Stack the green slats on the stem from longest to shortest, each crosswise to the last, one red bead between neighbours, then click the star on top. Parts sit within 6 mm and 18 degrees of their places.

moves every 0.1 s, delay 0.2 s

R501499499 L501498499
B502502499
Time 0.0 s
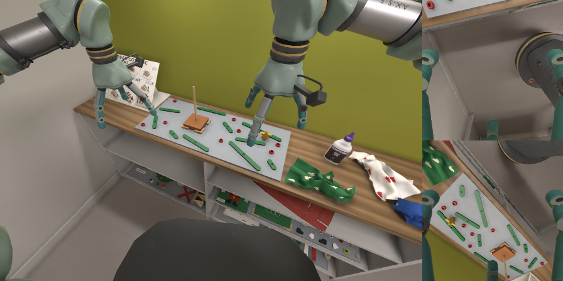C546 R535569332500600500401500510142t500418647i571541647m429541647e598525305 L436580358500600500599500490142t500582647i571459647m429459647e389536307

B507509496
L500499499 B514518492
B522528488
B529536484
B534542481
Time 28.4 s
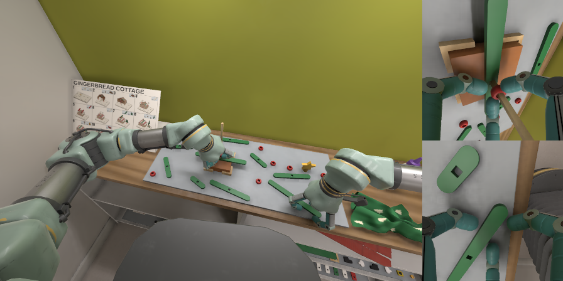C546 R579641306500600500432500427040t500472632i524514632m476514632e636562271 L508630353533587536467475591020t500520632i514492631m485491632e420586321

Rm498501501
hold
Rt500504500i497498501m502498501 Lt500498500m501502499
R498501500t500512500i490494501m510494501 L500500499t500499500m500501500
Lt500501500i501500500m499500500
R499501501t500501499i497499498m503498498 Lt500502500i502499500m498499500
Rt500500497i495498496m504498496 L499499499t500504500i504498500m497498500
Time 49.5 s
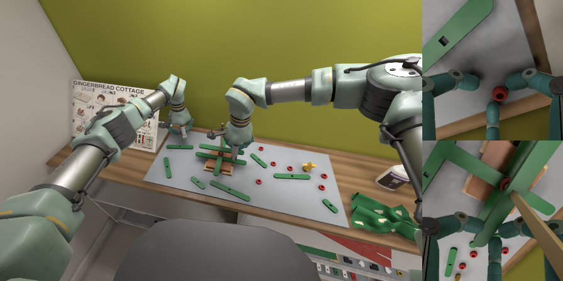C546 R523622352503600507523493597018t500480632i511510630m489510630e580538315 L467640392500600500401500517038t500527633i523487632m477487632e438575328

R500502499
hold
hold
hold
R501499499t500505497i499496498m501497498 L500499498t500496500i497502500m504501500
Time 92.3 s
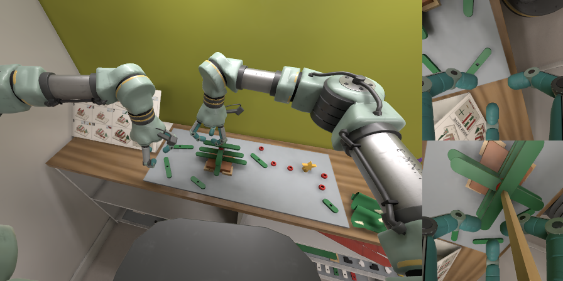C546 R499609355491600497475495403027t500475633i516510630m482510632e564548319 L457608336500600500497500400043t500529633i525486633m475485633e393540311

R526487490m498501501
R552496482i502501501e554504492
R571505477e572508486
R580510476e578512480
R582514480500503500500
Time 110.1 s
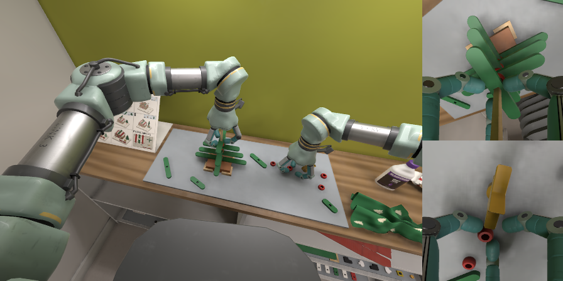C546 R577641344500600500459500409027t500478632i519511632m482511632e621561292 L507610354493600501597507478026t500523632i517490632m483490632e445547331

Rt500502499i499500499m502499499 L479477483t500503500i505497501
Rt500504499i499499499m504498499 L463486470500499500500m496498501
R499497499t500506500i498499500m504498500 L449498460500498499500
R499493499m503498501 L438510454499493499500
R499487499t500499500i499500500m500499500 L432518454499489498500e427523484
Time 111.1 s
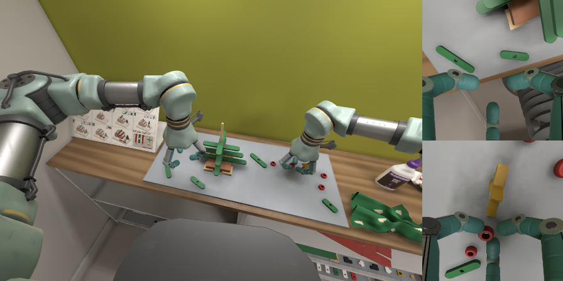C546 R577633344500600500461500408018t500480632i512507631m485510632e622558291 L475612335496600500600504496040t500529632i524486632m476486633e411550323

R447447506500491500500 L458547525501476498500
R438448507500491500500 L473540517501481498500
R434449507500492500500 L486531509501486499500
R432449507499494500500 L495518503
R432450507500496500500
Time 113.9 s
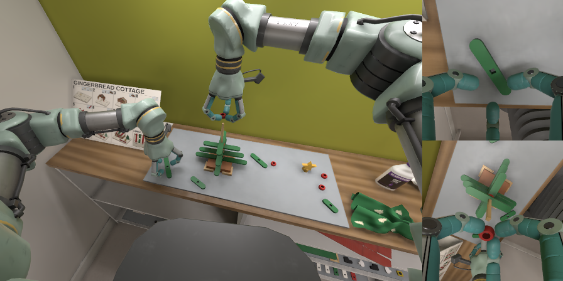C546 R511583352500600500476500403017t500480632i510506631m485510633e570526314 L458633344500600500595500531040t500529632i524486633m476486633e395565313

R503513498
R503514499
R502512499
R501510499
R501508499
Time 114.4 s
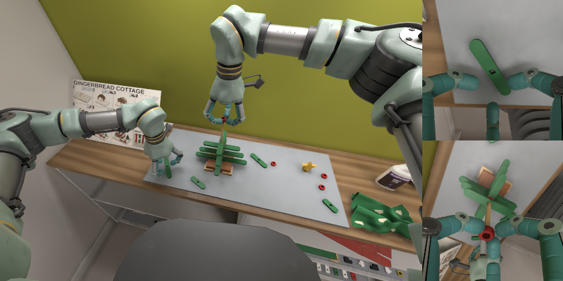C546 R511587352500600500476500403017t500480632i510506631m485510633e571529315 L458633344500600500595500531040t500529632i524486633m476486633e395565313

R501507499
R501505498
hold
hold
hold
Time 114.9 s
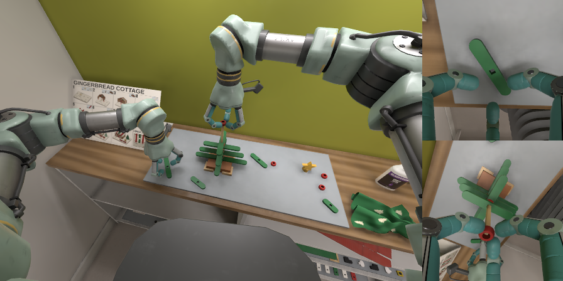C546 R511590352500600500476500403017t500480632i510506631m485510633e572531316 L458633344500600500595500531040t500529632i524486633m476486633e395565313

hold
R501503499 L501506499500499500500
R501508499501500501500 L501513498
R502516499507500507500 L501519498
R502524499513500514500 L501519498
R503530498519500520500 L501515499
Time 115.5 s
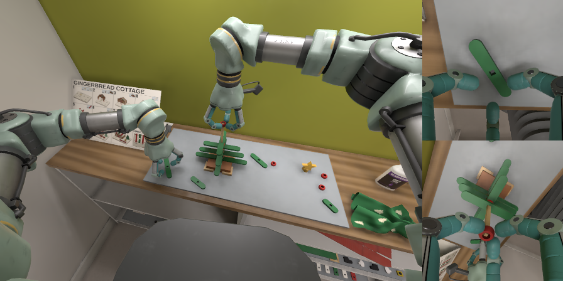C546 R511591352500600500476500403017t500480632i510506631m485510633e572532316 L458635344500600500595500532040t500529632i524486633m476486633e395566313

R502535497521500523500 L502510499
R502539497522500524500
R501540497521500523500 L501502499
R501530497516500517500 Li501500500
R500517498
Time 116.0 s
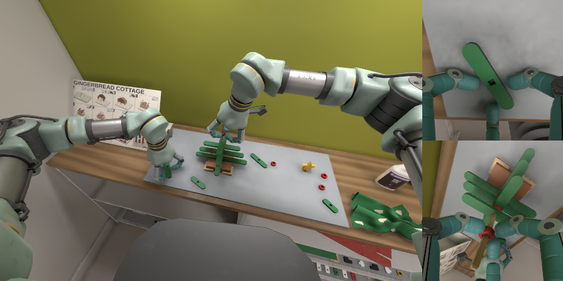C546 R511603353478595522475516405017t500481632i510506631m485510633e589548313 L458641343500600500595500532040t500529632i524486632m476486632e396570313

hold
Li501500501
Rt500502499i501501501m502496498
Lt500499501
hold
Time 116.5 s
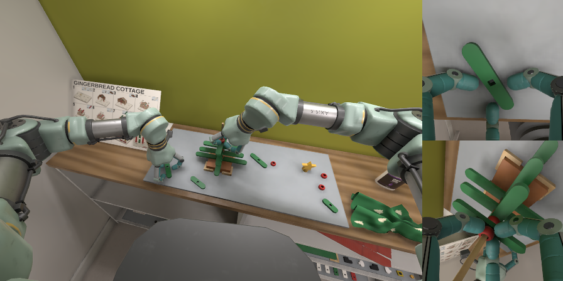C546 R511611353464587534472525407017t500480632i510506630m485509633e598560309 L458641344500600500595500532040t500528632i524486632m476486632e396570313

hold
hold
R501500499t500501500m502499499 L500501500t500492500i494504500m507504500
R501501499t500501500i500500501m501500500 Lt500488500i490506500m510506500
Rt500498500i501501500m499501500 L499501501t500498500i497502500m503502500
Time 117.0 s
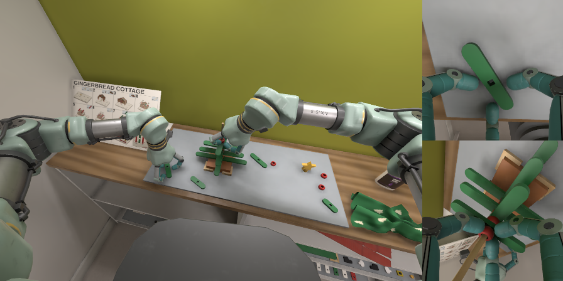C546 R511611353464587534472525407017t500480633i510506630m484509632e598560310 L458641344500600500595500532040t500528633i524486632m476486632e396570313

R501500499t500497500i503502500m497501500 Lt500500499i498502499m502502499
R503495496t500495500i505503501m496502500 Lt500499497i496503496m504503496
R507489493t500493500i510506501m493504500 Lt500496497i495503496m506503496
R518483486500499500500t500495500i510505502m494504500 Lt500497498i495503497
R531481481499498499500t500498500i508504502 L500498498t500496500m504503499
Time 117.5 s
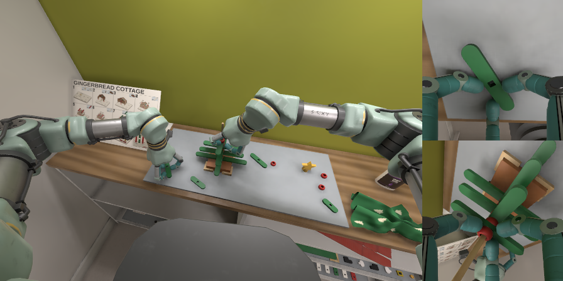C546 R511611352464587534472525407024t500476633i513508630m481510633e598560309 L458641344500600500595500532025t500522631i517490631m482490631e396570313

R548489477497494496500m499501500 L501495498i497503499
R561501475495490493500t500501500 L501490497t500495499
R569511476492485490500i502501501 L501480497500498500500t500494498i497504499m503504498
R572517477490482487500 L502469498500495500500i496505498
R573519477490480485500 L504456499500489501500
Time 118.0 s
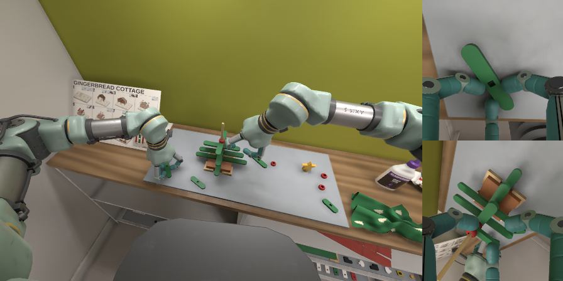C546 R526607345466589529479523405037t500473633i522513632m477513632e610557302 L458640344500600500595500532022t500521632i515490631m485490631e396569313

R573520477490479484500 L509447500500484501500
R573519477491478483500 L520440501499478502500i495504497m505504497
R572520477491478482500 L532437502499475502500
R573520478493478482500 L543438502499473502500
R573521477494479483500 L550440503499473502500i499504498m503504498
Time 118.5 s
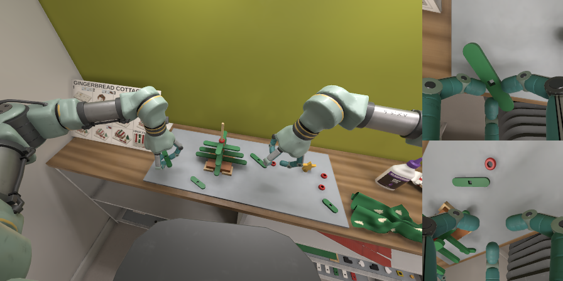C546 R555615336480597510509512401037t500473633i523513633m477513632e623553290 L461622344499600500587501549021t500520632i513490631m486490631e396561315

R573521477496483486500 L554443503498473501500
R572521477497488489500e522497467 L557446504498473501500
R566522478498493493500 L560449504498473501500
R558522481 L562451503499473501500t500494497i500504499m502505498
R540521486 L564454504499473501500
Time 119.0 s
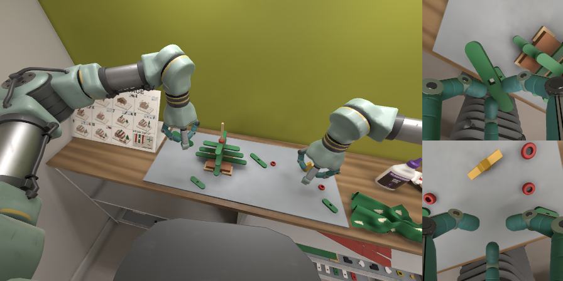C546 R583624328498600501533501406037t500473633i523513633m477513632e631550279 L480600346498600497564504577019t500521632i512490630m487490631e413549324

R523519492 L564456504499473501500e569477509
R509513496 L560462504499475500500
L554470504499479500500
L538485502499485500500
L521499500i501505499m501506497
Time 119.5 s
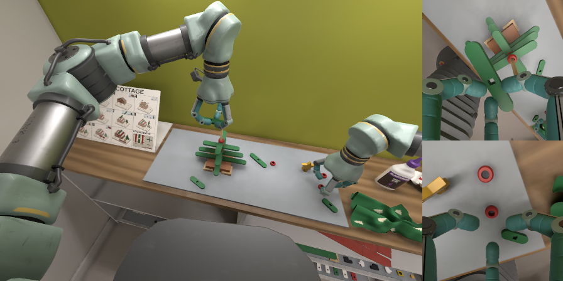C546 R596632324499600500535500406037t500473633i523513633m477513632e636552270 L505584348498600494533506594019t500521632i512490630m487490631e438539329

L508505499500496500500
hold
hold
L499500499
hold
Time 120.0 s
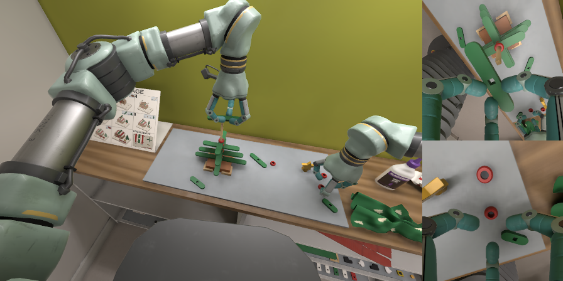C546 R596632324500600500535500406037t500473633i523513633m477513632e637553270 L512583348498600493523507597020t500521632i513490630m486490631e448538330

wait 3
R498498499 L497499499
R497498500 L497499499
L497499499t500493496i501505500m501506499
hold
hold
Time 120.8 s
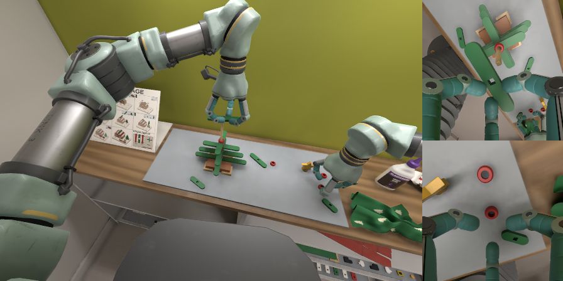C546 R596632324500600500535500406037t500473633i523513633m477513632e637553270 L512583348498600493523507597020t500521632i513490631m486490631e448538330

Lt500494497i497504497m504504497
hold
L499499500
L499503503499499503500
L499508507499500507500
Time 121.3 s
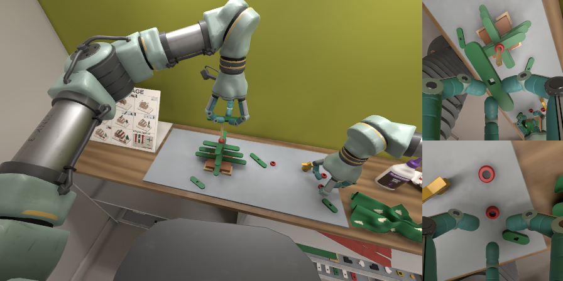C546 R596632324500600500535500406037t500473633i523513633m477513632e636552270 L512583349498600493523507597020t500521632i513490631m486490631e448538330

L499512508498500509500
L499513507499500509500
L499512504
L499510501500500503500
L498509500
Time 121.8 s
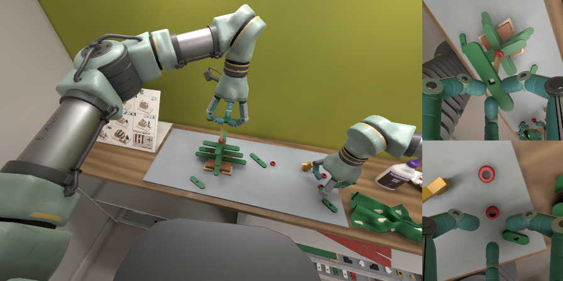C546 R596632324500600500535500406037t500473633i523513633m477513632e636552270 L512587351489599491522511597020t500521632i513490631m486490631e452537329

L499508499
R499498499 L499506499
hold
hold
hold
